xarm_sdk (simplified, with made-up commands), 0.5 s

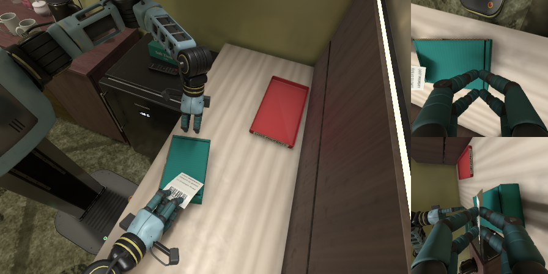R 538 89 1021, 6 89 -45, -1 -45 -89, 0, tips 19 -6 129, 19 4 130, -19 4 129, -19 -6 130. L 470 319 998, 7 -23 -97, -30 92 -24, 0, tips 19 5 131, 19 -8 131, -19 -7 130, -19 6 130. Base. Camera 652 -10 1534, -20 50 -84, 90 44 4
right.set_servo_cartesian([537.8, 88.6, 1020.5, -116.8, -1.0, -3.7])
right.set_gripper_position(0)
right.move_thumb(18.6, -6.2, 129.3)
right.move_index(18.6, 3.7, 130.0)
right.move_middle(-18.6, 4.2, 129.1)
right.move_ring(-18.6, -5.9, 129.5)
left.set_servo_cartesian([469.5, 318.9, 998.4, -166.2, -0.1, -161.9])
left.set_gripper_position(0)
left.move_thumb(18.5, 4.8, 130.8)
left.move_index(18.6, -8.2, 130.5)
left.move_middle(-18.6, -7.0, 130.3)
left.move_ring(-18.6, 6.1, 130.5)
base.move(0.0, 0.0, 0.0)

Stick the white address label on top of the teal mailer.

right.set_servo_cartesian([510.8, 189.4, 1016.1, -118.0, -0.1, 16.7])
right.move_thumb(18.6, 14.9, 116.3)
right.move_index(18.6, -29.8, 103.3)
right.move_middle(-18.6, -27.0, 105.4)
right.move_ring(-18.6, 28.0, 103.6)
left.set_servo_cartesian([469.5, 319.2, 998.4, -166.1, -0.1, -161.9])
left.set_gripper_position(4)
left.move_thumb(18.5, 2.8, 129.9)
left.move_index(18.6, -4.4, 128.7)
left.move_middle(-18.6, -3.4, 128.6)
left.move_ring(-18.6, 3.0, 129.4)
base.move(-0.1, 0.0, 0.0)
